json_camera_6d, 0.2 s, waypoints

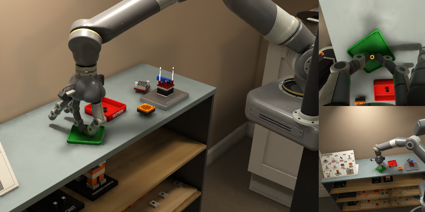R -213 64 1457, -6 89 45, -78 -32 54, 9, tips 0 -16 176, 30 117 164, 0 16 178, -30 118 162. Camera 757, 6 -89 -45
{"arm": {"position": [-0.213, 0.064, 1.457], "rotation": [-0.625, 0.322, -0.711, -0.778, -0.325, 0.537], "gripper": 0.009, "thumb": [0.000, -0.016, 0.176], "index": [0.030, 0.117, 0.164], "middle": [0.000, 0.016, 0.178], "ring": [-0.030, 0.118, 0.162]}}

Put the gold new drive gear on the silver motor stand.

{"arm": {"position": [-0.213, 0.064, 1.457], "rotation": [-0.625, 0.322, -0.711, -0.778, -0.326, 0.537], "gripper": 0.000, "thumb": [0.000, -0.014, 0.175], "index": [0.030, 0.116, 0.164], "middle": [0.000, 0.012, 0.176], "ring": [-0.030, 0.112, 0.166]}}
